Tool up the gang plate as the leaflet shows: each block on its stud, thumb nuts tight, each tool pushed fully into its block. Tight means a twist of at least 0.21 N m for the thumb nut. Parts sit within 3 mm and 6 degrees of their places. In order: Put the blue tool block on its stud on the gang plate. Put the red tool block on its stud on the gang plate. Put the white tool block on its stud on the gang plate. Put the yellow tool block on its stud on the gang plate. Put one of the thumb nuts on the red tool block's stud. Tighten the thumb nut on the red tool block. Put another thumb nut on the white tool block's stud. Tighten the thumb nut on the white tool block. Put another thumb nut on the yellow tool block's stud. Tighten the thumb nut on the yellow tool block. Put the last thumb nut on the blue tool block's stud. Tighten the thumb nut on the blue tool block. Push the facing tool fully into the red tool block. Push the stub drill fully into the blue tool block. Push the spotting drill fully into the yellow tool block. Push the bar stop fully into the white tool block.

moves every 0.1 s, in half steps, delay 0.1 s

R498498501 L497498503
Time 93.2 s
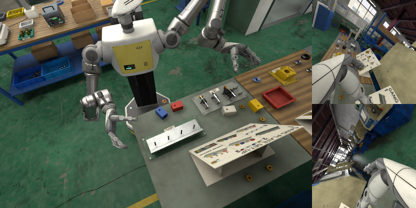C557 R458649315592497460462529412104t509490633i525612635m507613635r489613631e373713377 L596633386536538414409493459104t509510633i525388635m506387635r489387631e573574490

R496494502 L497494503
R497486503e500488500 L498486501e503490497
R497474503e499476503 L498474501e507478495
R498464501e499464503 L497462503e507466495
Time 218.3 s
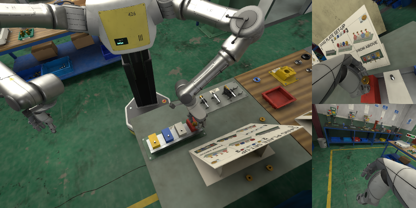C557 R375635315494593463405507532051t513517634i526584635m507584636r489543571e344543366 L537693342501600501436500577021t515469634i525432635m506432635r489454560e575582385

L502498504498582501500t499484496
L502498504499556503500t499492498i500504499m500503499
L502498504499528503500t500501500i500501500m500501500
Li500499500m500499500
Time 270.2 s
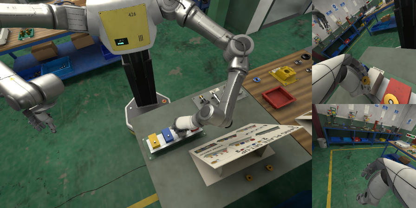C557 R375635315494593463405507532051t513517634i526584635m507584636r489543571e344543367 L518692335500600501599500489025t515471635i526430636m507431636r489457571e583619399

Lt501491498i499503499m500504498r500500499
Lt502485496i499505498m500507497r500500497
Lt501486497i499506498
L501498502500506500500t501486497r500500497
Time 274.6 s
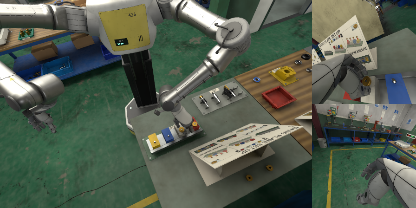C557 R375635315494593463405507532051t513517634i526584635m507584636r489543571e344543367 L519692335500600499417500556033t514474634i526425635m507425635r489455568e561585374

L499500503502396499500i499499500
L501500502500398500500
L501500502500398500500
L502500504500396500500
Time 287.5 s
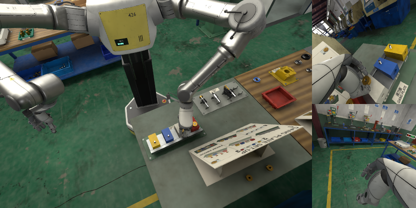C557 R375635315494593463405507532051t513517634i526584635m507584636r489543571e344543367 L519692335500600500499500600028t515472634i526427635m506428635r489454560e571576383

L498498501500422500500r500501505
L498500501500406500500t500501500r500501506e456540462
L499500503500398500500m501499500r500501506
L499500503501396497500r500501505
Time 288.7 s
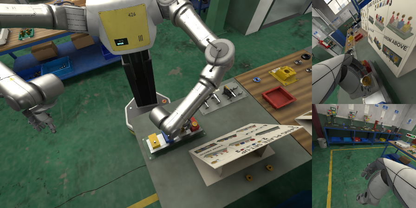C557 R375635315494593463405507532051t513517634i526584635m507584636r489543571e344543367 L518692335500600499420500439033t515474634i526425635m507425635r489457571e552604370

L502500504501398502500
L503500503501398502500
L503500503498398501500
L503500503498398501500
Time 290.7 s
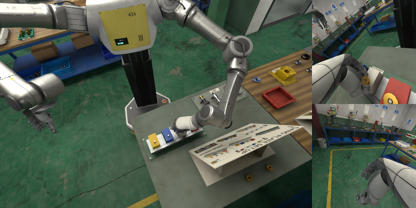C557 R375635316494593463405507532051t513517634i526584635m507584636r489543571e344543366 L519693335500600500599500488026t515471634i526431635m506428636r489457571e583620400

L500498500500506500500t501490498i499502498m500504498r500500498
L500498500500528500500t501485497i499505498m500507498r500500497
L499498503498554501500t501482495i498509497m500508497r500500497
L498498501500580500500t502480494i498510497m500510497r500500497
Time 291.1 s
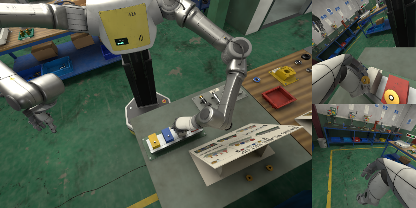C557 R375635316494593463405507532051t513517634i526584635m507584636r489543571e344543366 L519693335500600500595500469021t516468634i526432635m507429635r489457568e579621396

L498498501499596498500t502477492i498511496m500512495r500500497
L496498502499604498500t502474491i498513496m499513495r500500497
L496498502501606497500t503470489i498514495m499514494r500499497
L497498503501606497500t503467486i498516494m499516493r500499497
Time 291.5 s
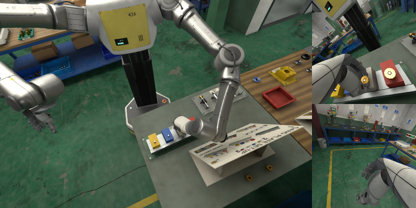C557 R375635315494593463405507532051t513517634i526584635m507584636r489543571e344543366 L519693335499600499558500418020t516468634i525432635m506430635r489457565e569619385

L497498503501604497500t503467486r500499497
L497498503501606497500t503467486i498515495
L497498503501606497500t503467486i497514495r500499498
L498498505501606497500t503467486
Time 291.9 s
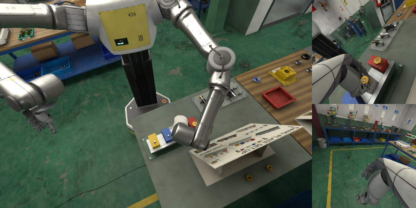C557 R375635315494593463405507532051t513517634i526584635m507584636r489543571e344543366 L519693334500600500485499401019t516467634i526433635m506430635r489455562e557614375

L498498505501606497500t503468487r500498499
L498498505502606499500t502468486
L499498507500606500500t502468486
L500498506500606500500t502468486
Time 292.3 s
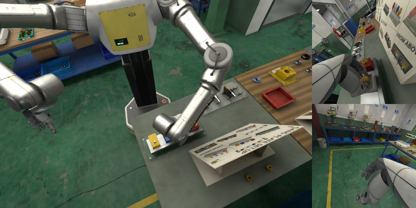C557 R375635315494593463405507532051t513517634i526584635m507584636r489543571e344543367 L518694334500600500420500440019t516467634i525432635m506430635r489453560e552605370

L500498506501604497500t502468487
L500498506501604497500t502468487
L502498506500602500500t502468487
L503498507500588500500t502468487
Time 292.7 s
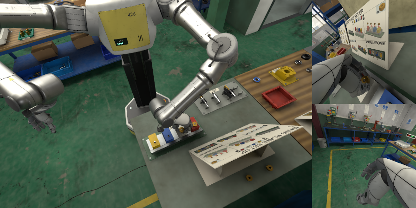C557 R374635315494593463405507532051t513517634i526584635m507584636r489543571e344543367 L518694334500600500401500512019t516467634i525432635m506430635r489453560e554596370

L503498507500572500500t501468487
L504498505500564500500t501468487
L504498505500564500500t501468487
L504498505500564500500t501468487
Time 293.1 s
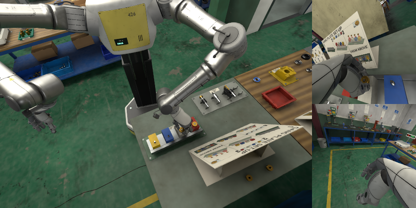C557 R374635315494593463405507532051t513517634i526584635m507584636r489543571e344543367 L518694334500600500420500561019t516467634i525432635m505430635r489453560e559589373

L506498504500564500500t501468487
L506498504500566500500t501468487
L506498504500560500500t500468487
L509498505500538500500t500468487
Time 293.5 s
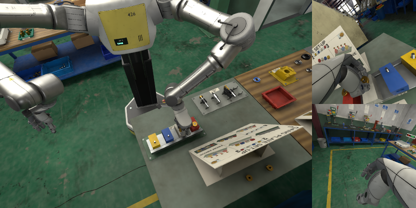C557 R374635315494593463405507532051t513517634i526584635m507584636r489543571e344543366 L517693335500600500456500590019t516467634i525432635m505430635r489453560e565583377

Lt500468487
Lt500469487
Lt499469487
L510498504500506500500t499469487i498513496m501517493
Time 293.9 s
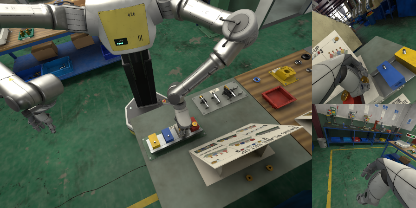C557 R374635315494593463405507532051t513517634i526584635m507584636r489543571e344543366 L517693335500600500465500594018t516466634i525434634m505430635r489453560e567581379

L510498504500518500500t499469487e504488505
L512498504500530500500t499469487
L512498504500536500500t499469487i498512496
L512498504499538498500t498469487m502518492
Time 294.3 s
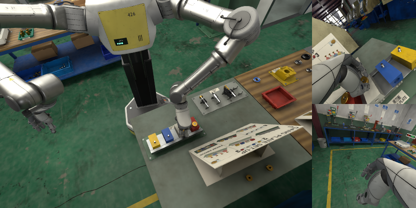C557 R374635315494593463405507532051t513517634i526584635m507584636r489543571e344543366 L517693335500600500478500598018t516466634i525435635m504429635r489453560e568580379

L513498501499538498500t498469487i499510496
L513498501500534500500t498469487
L513498501500522500500t503468486i498511495m500517492
Lt503469487i498509496m498517493
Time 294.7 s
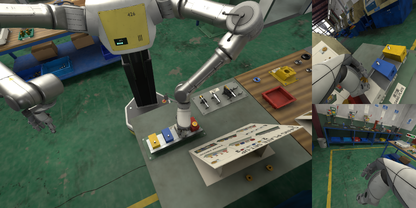C557 R374635316494593463405507532051t513517634i526584635m507584636r489543571e344543366 L516693335500600500502500600015t516465633i525438633m508428635r489453560e570577382

L517498500t503470487
Lt503470487
L517498500499504498500t503470487
L517498500499516498500t503470487
L519498499499528498500t503470487e508490510
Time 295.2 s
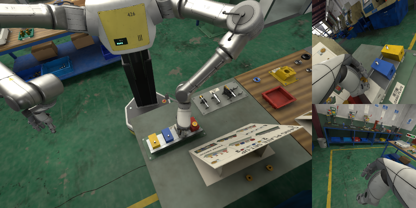C557 R374635315494593463405507532051t513517634i526584635m507584636r489543571e344543366 L516694335500600500506500600015t516464633i525438633m506428635r489453560e571576382

L519498499499534498500t503470487e518494517
L520498496500536500500t503471487e518496517
L521498494500536500500t503472487i499505498e512492513
L520496492497532499500t503472488e505488507
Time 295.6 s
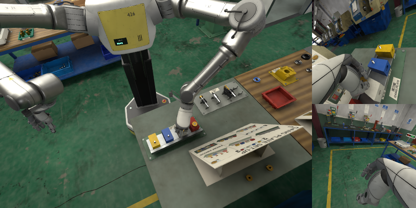C557 R374635316494593463405507532051t513517634i526584635m507584636r489543571e344543366 L516694336500600501530499596012t517462633i524442631m505427635r489453560e574576386

L519496492497520499500t503472487e498490501
L516498491t503472487e497492499
Lt503472487e494494496
Lt503472487
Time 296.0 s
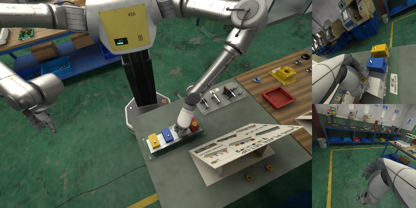C557 R375635316494593463405507532051t513517634i526584635m507584636r489543571e344543366 L517693336500600500541500591013t516463633i525440632m505427636r489453560e575575386

Lt503472487
L503500501500500500500t503472487
Lt503472487
Lt503472487
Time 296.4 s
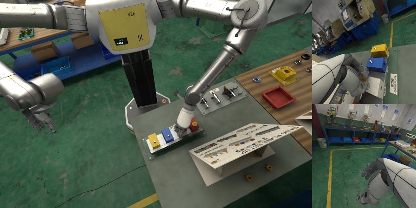C557 R374635316494593463405507532051t513517634i526584635m507584636r489543571e344543366 L517694336500600500541500591013t517462633i525440632m505427636r489453560e575575386

Lt503472488
L499498503500500500500t503472488
Lt503472488
Lt503472488m501519492
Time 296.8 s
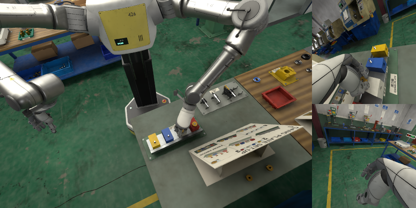C557 R375635316494593463405507532051t513517634i526584635m507584636r489543571e344543366 L517693336500600500540500592013t517462633i525440632m505427636r489453560e575575386

Lt503472488
L499498503500500500500t503472488
Lt503472488
Lt502472488
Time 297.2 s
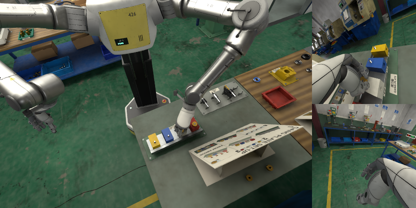C557 R375635315494593463405507532051t513517634i526584635m507584636r489543571e344543366 L516693336500600500540500592013t517462633i525440632m505427636r489453560e575576386

Lt502472488
Lt502472488
L504498498500502500500t501485495i499503499m501510497
L510498494t500501500i500501500m500501500
L513498490499502498500i500499500m500499500e500500500
Le506506504
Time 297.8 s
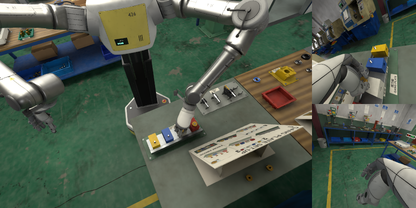C557 R375635316494593463405507532051t513517634i526584635m507584636r489543571e344543367 L517693336499600500540500591015t516464633i525440633m505427636r489453560e575575386

Lt500499499i500498500m500499500
Lm500498500
L511500495t500502499i500495500m500495500
Lt499506500i500489502m501496500r500502505
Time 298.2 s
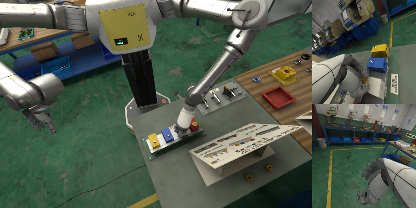C557 R374635316494593463405507532051t513517634i526584635m507584636r489543571e344543366 L517693336500600500541500591020t516467633i525438633m505425636r489453560e576576387

Lt499507501i500487503m501499500r500503507
Lt499505501i499488502r500503507
Li500496501m501503500r500501506
Lt500499500i500501500
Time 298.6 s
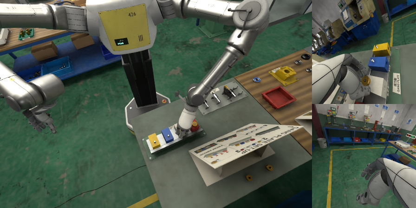C557 R375635315494593463405507532051t513517634i526584635m507584636r489543571e344543366 L519694334500600500541500591035t514474634i526424635m506422636r489456567e576576387

hold
L498498505m500501499r500500501
hold
hold
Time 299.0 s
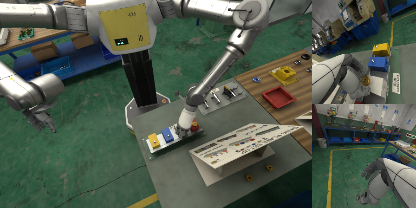C557 R375635316494593463405507532051t513517634i526584635m507584636r489543571e344543367 L518693335500600500541500591033t515474634i525425635m507425636r489456571e576576387

hold
L501494502
L501486502
L502474504
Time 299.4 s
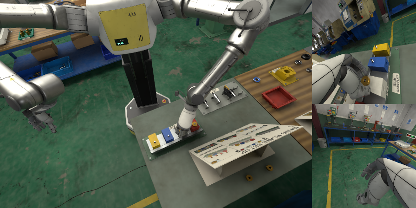C557 R375635315494593463405507532051t513517634i526584635m507584636r489543571e344543367 L518693335500600500541500591033t515474634i525425635m507425635r489457571e576576387

L505464507498496501500
L515452511497484503500
L529444518497474503500
L543440526494462507500
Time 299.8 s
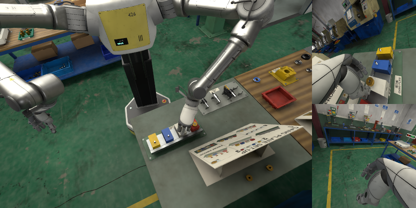C557 R375635315494593463405507532051t513517634i526584635m507584636r489543571e344543367 L521683337499600498531502595033t515474634i526425635m507425635r489457571e581570394

L554438532492450507500
L562438535493444509500e545490574
L562438535493440509500e537486569
L562438535490440508500e531486565
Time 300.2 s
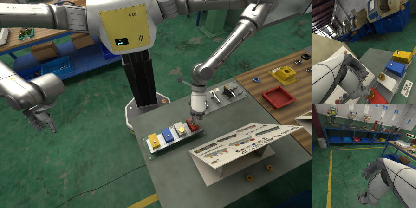C557 R375635316494593463405507532051t513517634i526584635m507584636r489543571e344543367 L532671342494600492497508600033t515474634i526425635m507425635r489457571e590568407

L562440535490438508500
L562438535490438506500
L563440537491440504500
L562438535490440502500
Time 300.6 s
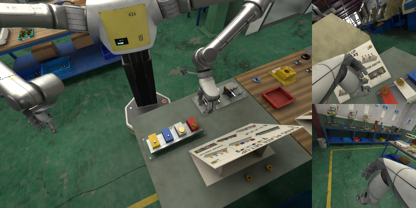C557 R375635316494593463405507532051t513517634i526584635m507584636r489543571e344543366 L547657350495598481449514585033t515474634i526425635m507425635r489457571e597564425

L560438536489438500500
L558438537488438498500
L557438535488438498500e496478512
L559438532488440498500
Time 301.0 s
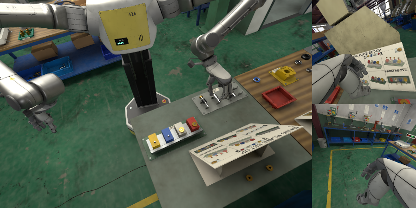C557 R375635316494593463405507532051t513517634i526584635m507584636r489543571e344543366 L559645356503596472420519558033t515474634i526425635m507425635r489457571e598562430

L559440532490440496500
L551446529490446496500
L542456524492454497500
L531468518495468498500
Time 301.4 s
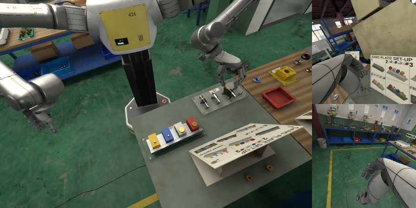C557 R375635316494593463405507532051t513517634i526584635m507584636r489543571e344543366 L571633362516593468405523520033t515474634i526425635m507425635r489457571e598558434

L518478512497480499500
L507490508499490498500
hold
L500498500
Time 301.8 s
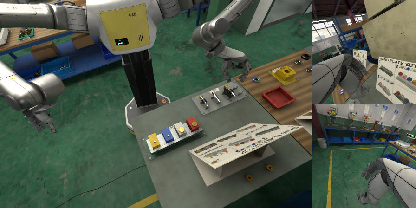C557 R375635316494593463405507532051t513517634i526584635m507584636r489543571e344543366 L575629364521593469403524507033t515474634i526425635m507425635r489457571e598557435

hold
hold
B500496505
B499489513
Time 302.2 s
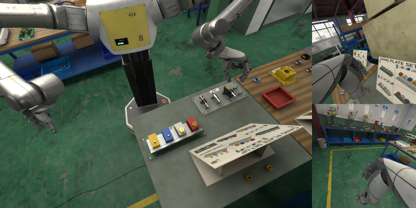C557 R375635315494593463405507531051t513517634i526584635m507584636r489543571e344543366 L575629364521593469403524506033t515474634i526425635m507425635r489457571e598557435

B498481522
B497473531
B497465540
B497457548
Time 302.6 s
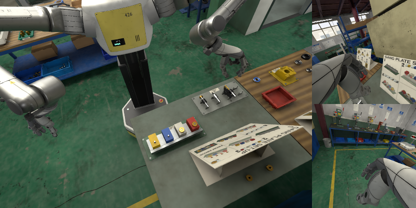C557 R378635310497593463403506524051t513517634i526584635m507584636r489543571e343543360 L574630373523593471403524499033t515474634i526425635m507425635r489457571e592557443

B497451556
B496446563
B496441568
B497436573
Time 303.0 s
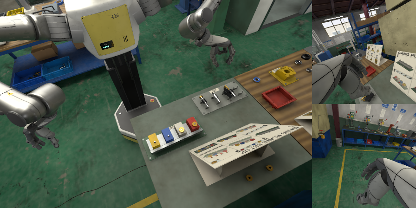C557 R386635295504593463400507505051t513517634i526584635m507584636r489543571e342543335 L565629395529593476405524480033t515474634i526425635m507425635r489457571e568557470

B497432577
B497430581
B496428583
B496427583
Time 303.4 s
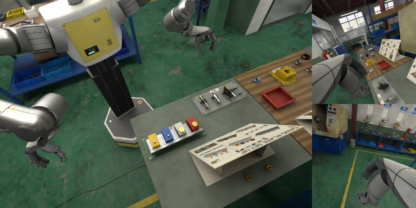C557 R397635281512593465401507484051t513517634i526584635m507584636r489543571e345543315 L552629416533593482411524461033t515474634i526425635m507425635r489457571e544557487

B497427583
B497429582
B497432579
B497434576
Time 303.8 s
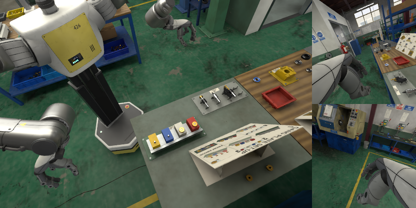C557 R413635268520593469408507461051t513517634i526584635m507584636r489543571e355543288 L531629437537593491423524441033t515474634i526425635m507425635r489457571e506557504

B497438571
B496443566
B496449559
B497454552
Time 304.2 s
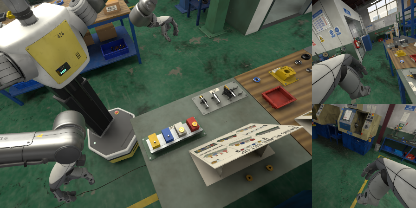C557 R429635260526593474418507443051t513517634i526584635m507584636r489543571e369543268 L510629450538593498437525426033t515474634i526425635m507425635r489457571e470557511

B497461544
B497469536
B498477527
B499485518
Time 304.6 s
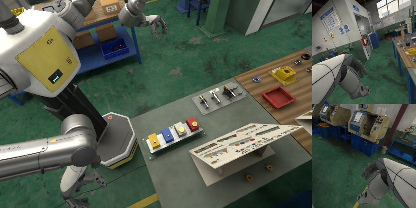C557 R439635257529593477426507433051t513517634i526584635m507584636r489543571e379543257 L496629455538593503446525419033t515474634i526425635m507425635r489457571e447557511

B499493508
B500495505
B502492509
B504485516
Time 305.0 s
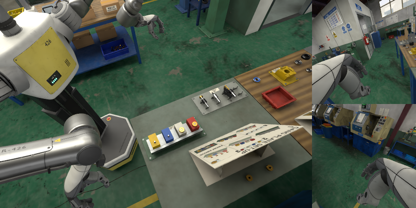C557 R442635258530593478428507431051t513517634i526584635m507584636r489543571e382543254 L493629457537593504449524418033t515474634i526425635m507425635r489457571e441557510

B506477524
B509470531
B511463539
B512458545
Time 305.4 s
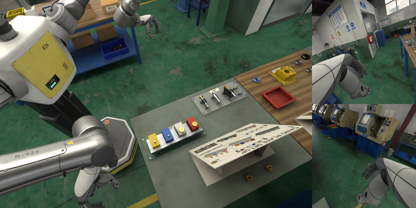C557 R452635255532593480434507426051t513517634i526584635m507584636r489543571e392543247 L487629458537593507455524414033t515474634i526425635m507425635r489457571e433557507

B514452552
B516447557
B518443562
B519439566
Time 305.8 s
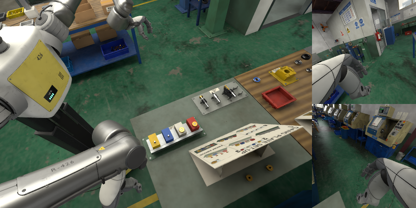C557 R473635252534593485446507416051t513517634i526584635m507584636r489543571e413543236 L476629458536593513470524408033t515474634i526425635m507425635r489457571e415557499

B520435570
L498498496 B521433573
B522432575
B522430575
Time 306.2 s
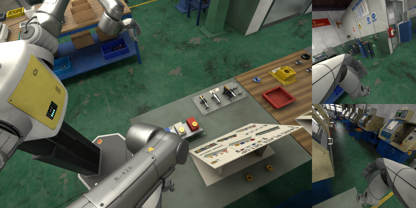C557 R501635253537593493465507407051t513517634i526584635m507584636r489543571e445543225 L460629455532593520490524404033t515474634i526425635m507425635r489457571e393557483

B522430576
B522431575
B522432574
B521433572
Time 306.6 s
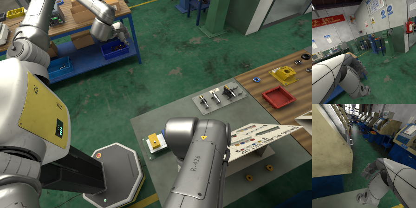C557 R530635261537593501487507401051t513517634i526584635m507584636r489543571e482543221 L446629448527593527511524404033t515474634i526425635m507425635r489457571e374557461

B520436569
B519440565
B518444561
B516448556
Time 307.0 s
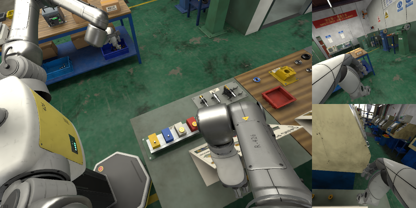C557 R555635273536593509507507400051t513517634i526584635m507584636r489543571e515543225 L434629439521593532530525408033t515474634i526425635m507425635r489457571e360557437

B513454550
B511460543
B510466537
B508472530
